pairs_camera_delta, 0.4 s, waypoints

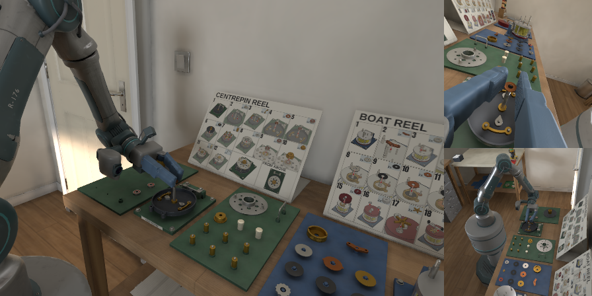R -128 82 670, 78 50 -38, -55 24 -80, 18. Base. Camera 431, 7 -93 -37

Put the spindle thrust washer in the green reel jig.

position x=-1 y=+6 z=+3 grip=-2 | base forward=+0 left=+0 turn_left=+0.0
